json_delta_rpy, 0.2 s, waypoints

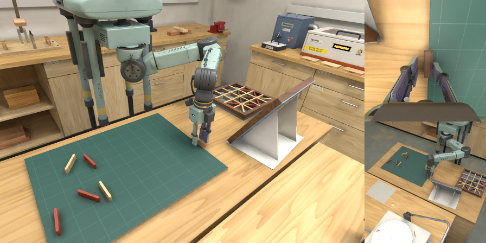R 668 43 30, 0 0 -100, 1 -100 0, 34. Base. Camera 1146 -441 548, -65 53 -55, 61 79 4

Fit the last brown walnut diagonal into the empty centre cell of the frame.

{"arm": {"position": {"x": -0.4, "y": 2.8, "z": 0.0}, "rotation": {"roll": 0.1, "pitch": 0.1, "yaw": -0.7}}, "base": {"forward": -0.4, "left": -0.3, "turn_left": 0.0}}
